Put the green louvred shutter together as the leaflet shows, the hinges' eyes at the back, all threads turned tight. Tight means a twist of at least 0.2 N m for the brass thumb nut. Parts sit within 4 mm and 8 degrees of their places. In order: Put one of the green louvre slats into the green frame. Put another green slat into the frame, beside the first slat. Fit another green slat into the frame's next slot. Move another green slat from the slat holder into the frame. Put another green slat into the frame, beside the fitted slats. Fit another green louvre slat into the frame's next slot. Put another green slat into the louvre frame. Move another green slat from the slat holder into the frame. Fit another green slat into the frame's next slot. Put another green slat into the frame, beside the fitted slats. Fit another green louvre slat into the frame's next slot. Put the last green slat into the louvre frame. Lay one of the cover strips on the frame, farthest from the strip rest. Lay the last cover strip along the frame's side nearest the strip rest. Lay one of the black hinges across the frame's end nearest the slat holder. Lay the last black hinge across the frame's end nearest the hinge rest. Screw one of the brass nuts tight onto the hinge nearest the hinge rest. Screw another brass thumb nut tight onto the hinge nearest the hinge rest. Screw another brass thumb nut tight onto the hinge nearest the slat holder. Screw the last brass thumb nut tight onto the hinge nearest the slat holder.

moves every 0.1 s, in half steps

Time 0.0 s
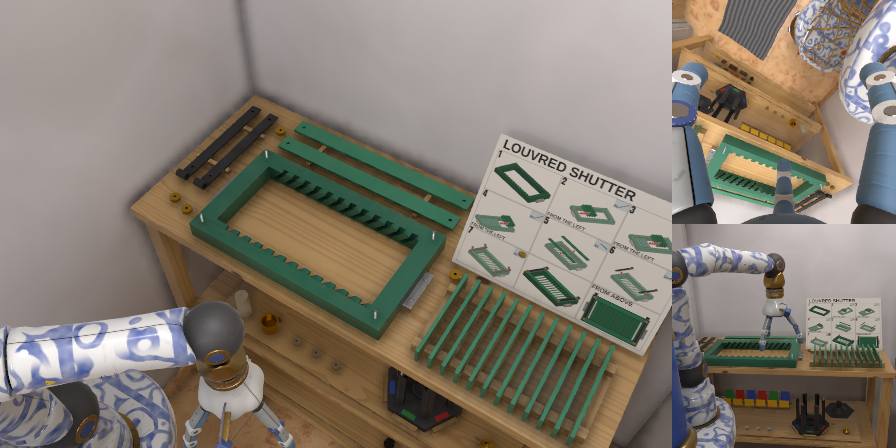C551 R458735351500600500415500552142t500418647i571541647m429541647e378670336

hold
R497502513500512500500t500506500i495497500m505497500
R497506533500532500500t500512500i490494500m510494500
R494508555500556500500t500511500i490494500m510494500
R494512571500572500500t500509499i491495499m509495499
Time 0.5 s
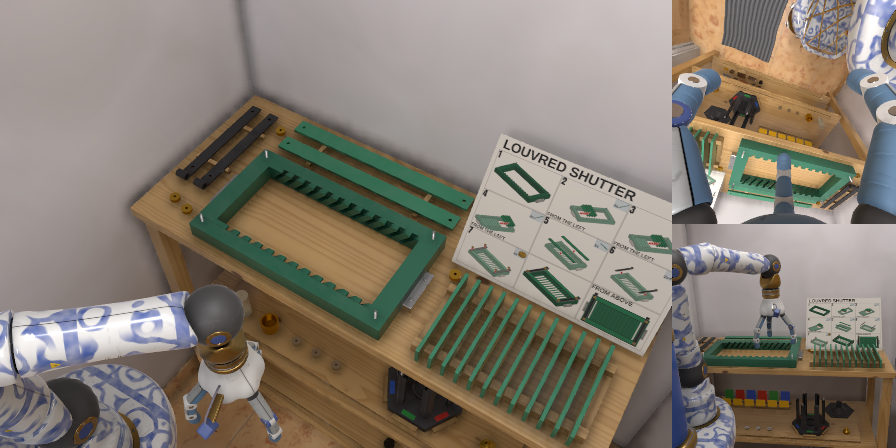C551 R457736360500600500434500575123t500430647i560535647m440535647e378669339

R491514579500580500500t500506500i491495500m509495500
R490514581502584499500t500505500i490495500m510495500
R490514581502584499500t500506500i490494500m510494500
R490514581503584501500t500507500i490494500m510494500
R491514583503584501500t500508500i490494500m510494500
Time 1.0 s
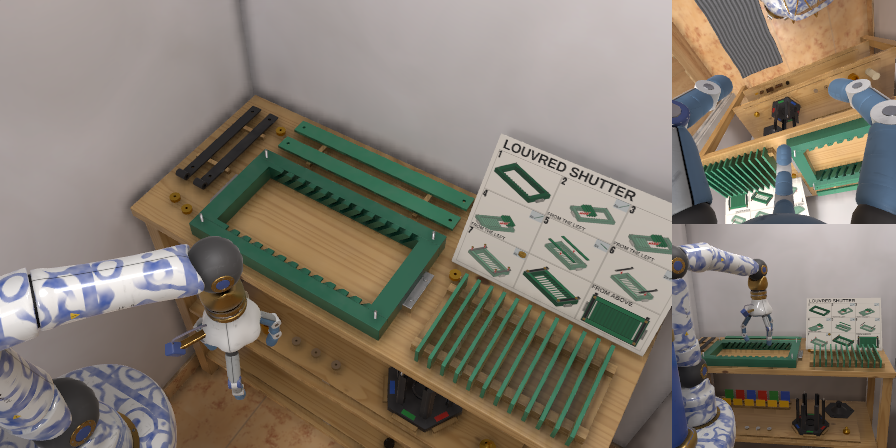C551 R455740381500600499504501600094t500440647i546526647m455526647e380667349

R490514581503584501500t500508500i490494500m510494500
R490512581502584499500t500508500i490494500m510494500
R493512582502584499500t500508500i490494500m510494500
R492514581502584499500t500508500i489494500m511494500
R490514581503584501500t500511500i489494500m511494500
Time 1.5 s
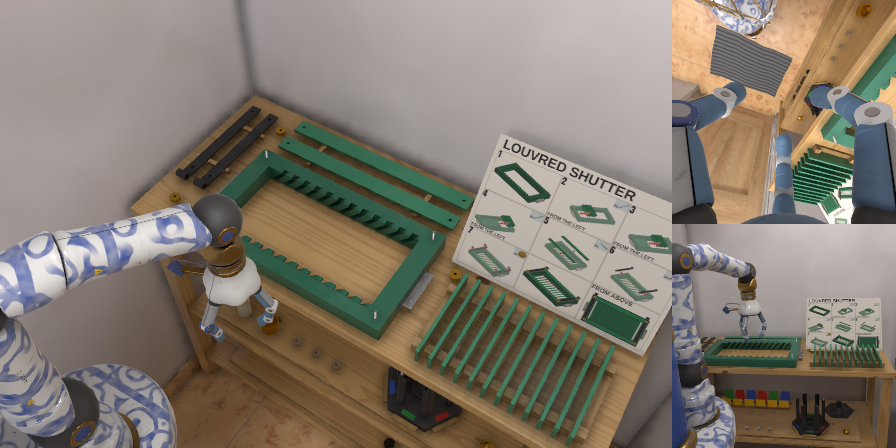C551 R453744403500600499573501569061t500454647i530517647m470517647e386666358

R491512583502584499500t500512500i489494500m511494500
R491514583502584499500t500512500i489494500m511494500
R491514583504584498500t500512500i495497500m505497500
R492512581504584498500t500513500i495497500m505497500
R492512581503584501500t500513500
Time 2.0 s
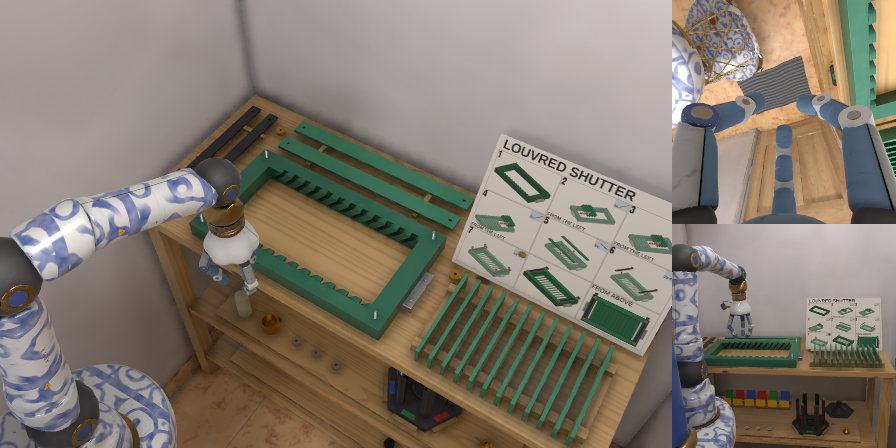C551 R450748425500600499600500499031t500474647i519511647m481511647e392666369

R493514582503584501500t500504498i491495497m509495497
R493512573502574499500t500513494i481489489m519489489
R494508555502558499500t500503499i497498498m502498498
R497504533502536499500t500500502i507504503m493504503
hold
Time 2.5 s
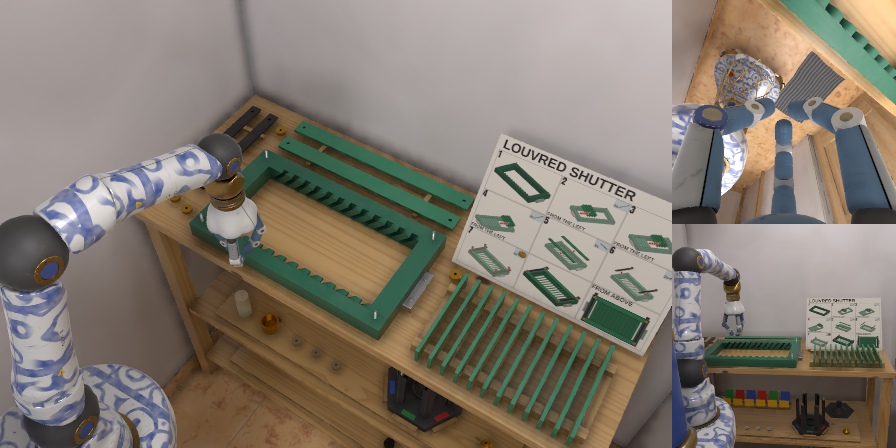C551 R449750439500600500586500449018t500481646i513507645m486508645e397669379

R499500503
hold
hold
B501498500
B505491499
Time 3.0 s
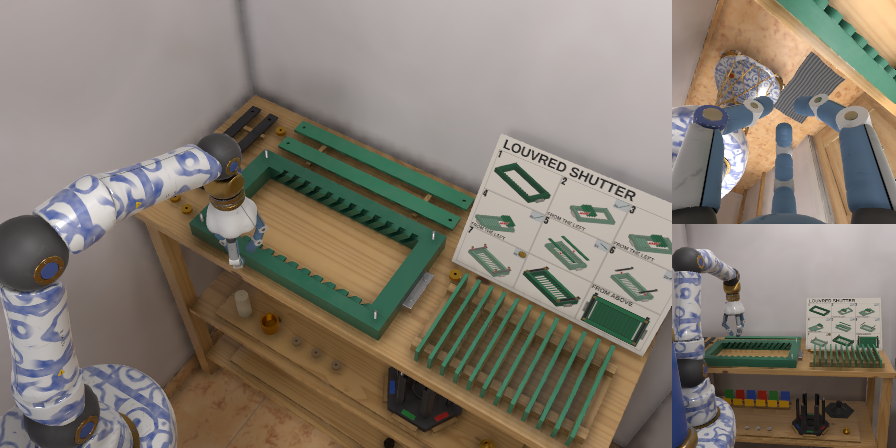C551 R449750439500600500586500449024t500480647i517510646m483510646e397669379

B511483498
B517474496
R503500501 B521466495
B525459495
B529452494
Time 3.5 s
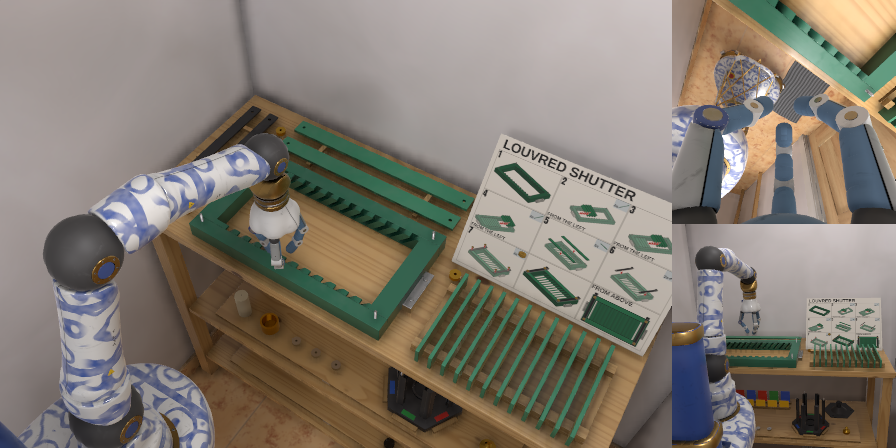C551 R471750438500600500586500448024t500480647i517510646m483510646e415669379

B532447493
B535443492
B536441492
B537440492
B536441492
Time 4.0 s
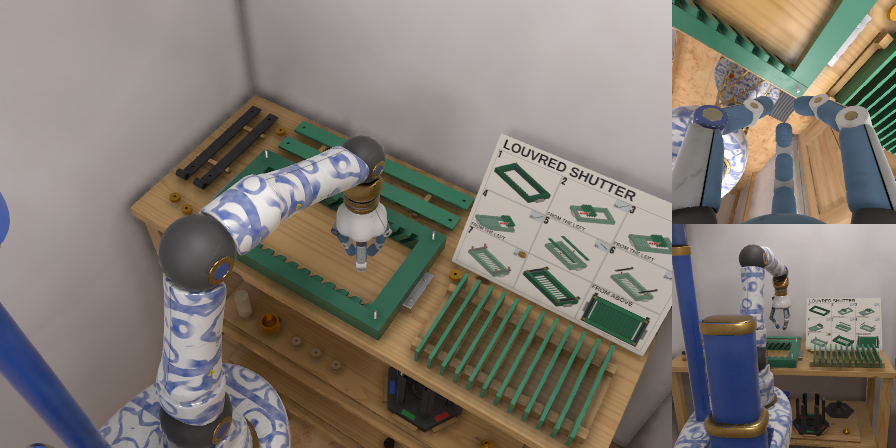C551 R509750435500600500584500446024t500480647i517510646m483510646e451669378

B535442492
B534445493
B531450493
B527456494
B523462495
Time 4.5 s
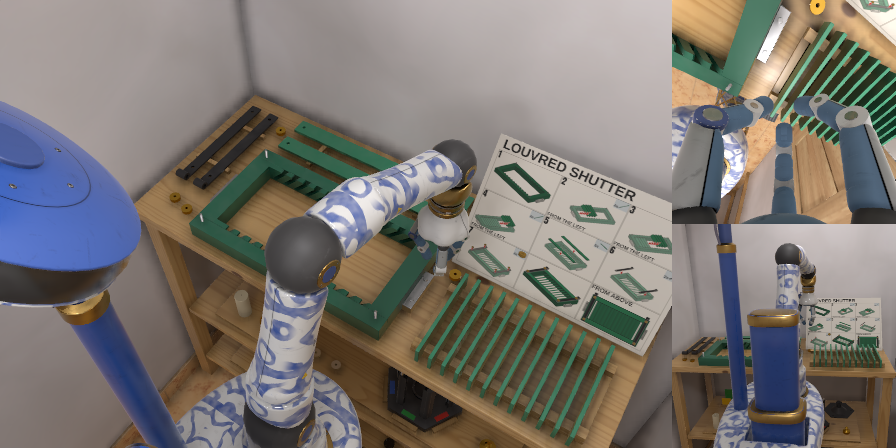C551 R542750432500600500583500444024t500480647i517510646m483510646e484669376

B519470496
B513479497
B508488498
hold
hold
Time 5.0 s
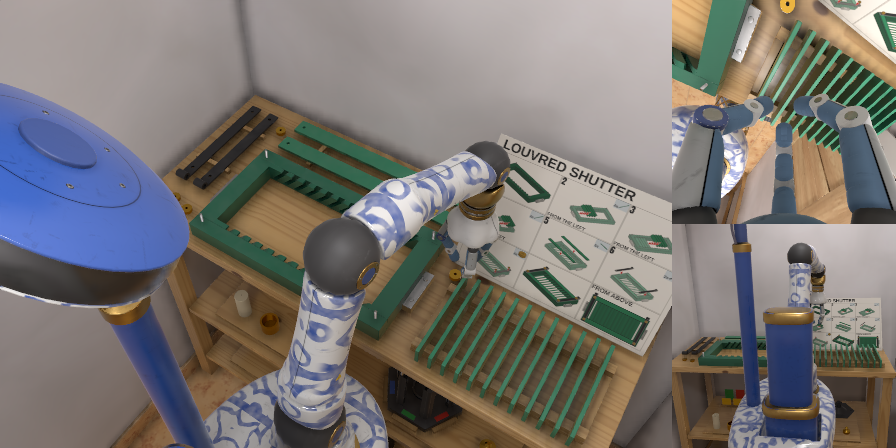C551 R553750431500600500582500443024t500480647i517510646m483510646e496669375

hold
hold
hold
hold
hold
R500508500e500508500
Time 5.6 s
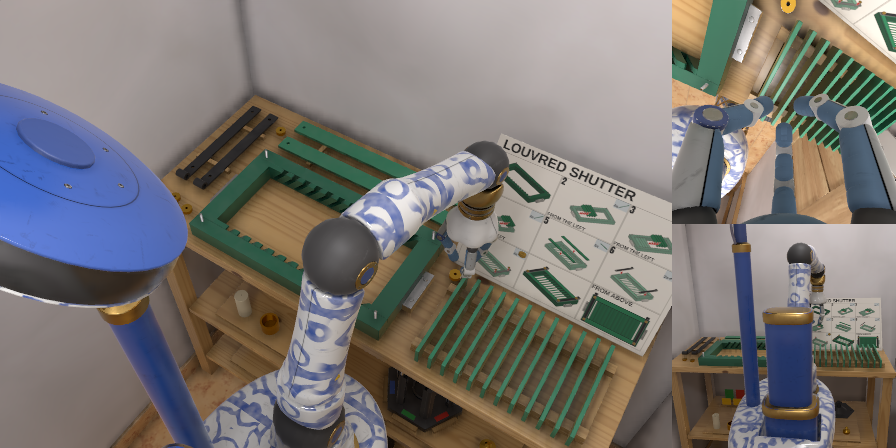C551 R552751431500600500582500443024t500480647i517510646m483510646e496669375

R500524500e500524500
R500538500e500538500
R500544500e500544500
R500544500e500544500
R500534500e500538500
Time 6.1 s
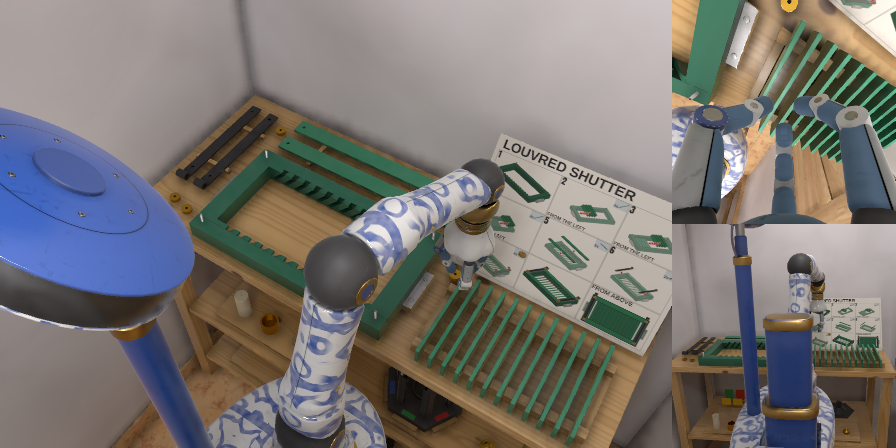C551 R552761431500600500582500443024t500480647i517510646m483510646e496678375

R500516500e499522498
hold
hold
hold
hold
R496524502
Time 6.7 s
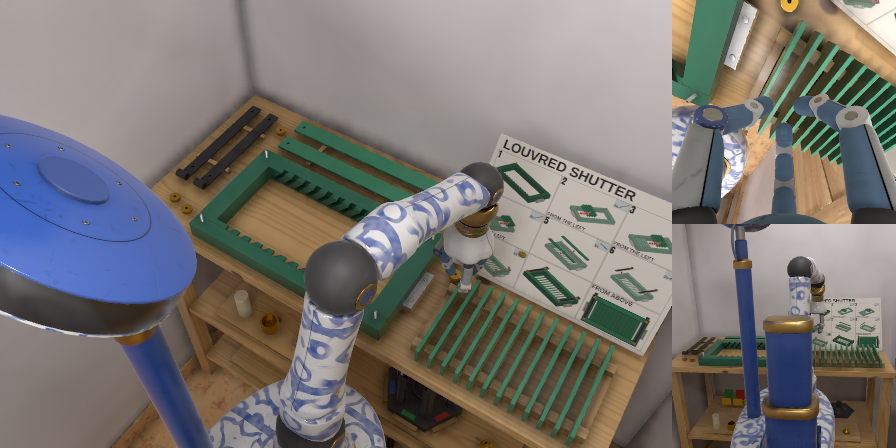C551 R552762431500600500582500443024t500480647i517510646m483510646e496680375

R495550503
R494566505
R492572506500498500500
R493564504
R498552501
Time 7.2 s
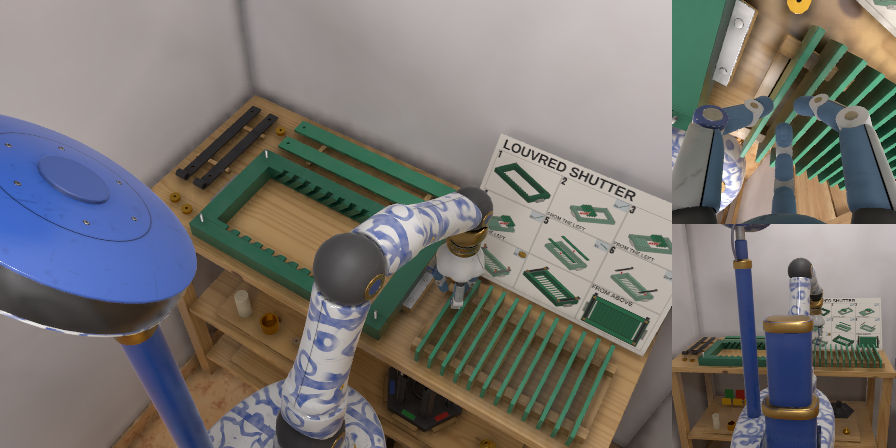C551 R551778432500600500583500444024t500480647i517510646m483510646e499682379

R499528498
hold
hold
hold
R500512500
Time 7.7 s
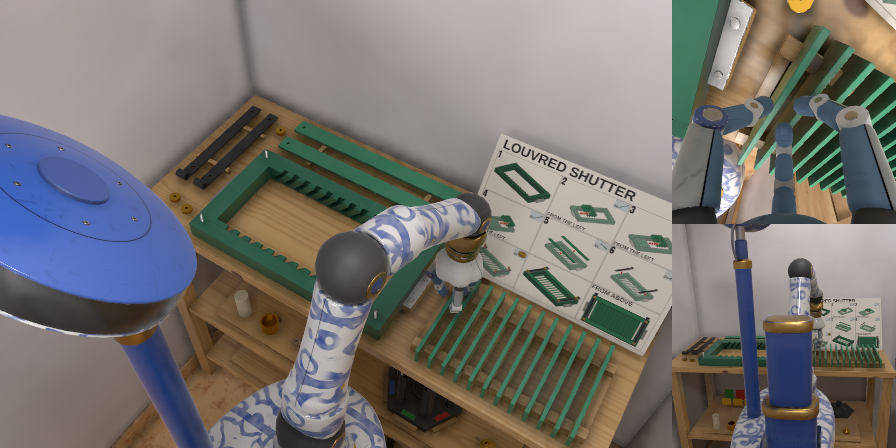C551 R551782432500600500583500444024t500480647i517510646m483510646e499682380

R500524500
R500530500
R500526500
R499516498
hold
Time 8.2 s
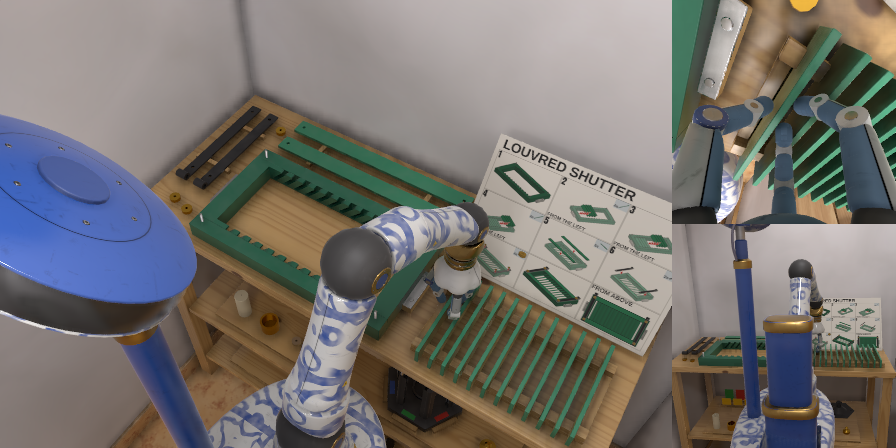C551 R550788432500600500583500444024t500480647i517510646m483510646e501684383

hold
R500500500
Rt500503500i498499500m502499500
Rt500505500i496498500m504498500
Rt500505500
Rt500505500i496498500m504498500
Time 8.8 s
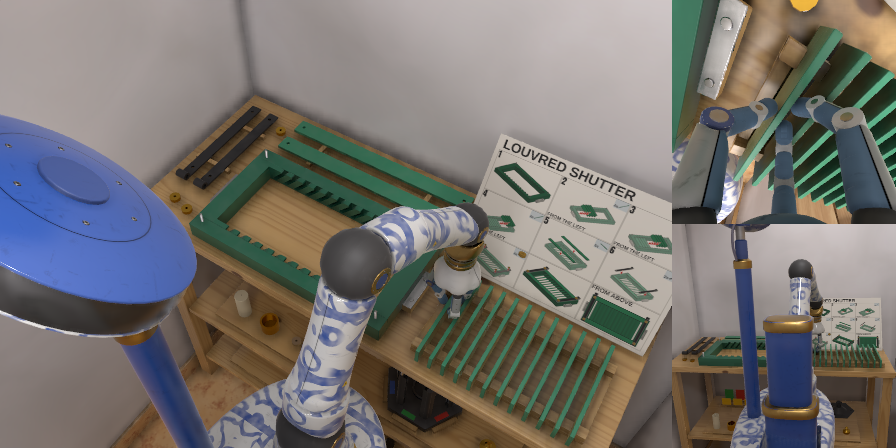C551 R550788432500600500583500444016t500485647i514508647m486508647e501684383

Rt500505500i496498500m504498500
Rt500501500i496497500m504497500
Rt500499500i495497500m500499500
Ri495496499
Ri495496499
